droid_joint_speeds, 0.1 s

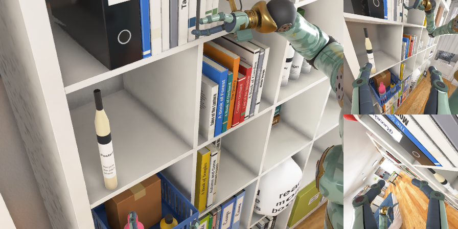R joints -6 71 40 144 -112 42 -13, 339 -216 438, 90 44 -1, 30 -62 -73, 40, tips 0 -30 97, 0 21 96. L joints 24 28 -3 102 -66 85 -146, 362 96 259, -3 -100 -7, -100 3 1, 83, tips 0 50 96, 0 -49 97. Torso joints 692. Camera 303 435 740, 11 -78 -62, -99 -13 0

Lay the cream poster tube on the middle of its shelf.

[0.47, -0.47, -1.13, 0.00, -0.10, -1.08, 1.02, 0.52, 0.000, 0.053, -0.006, 0.000, -0.102, -0.007, 0.00, 0.00, 0.00, 0.00, 0.00, 0.00, 0.00, 0.00, 0.000, 0.000, 0.000, 0.000, 0.000, 0.000, 0.000]
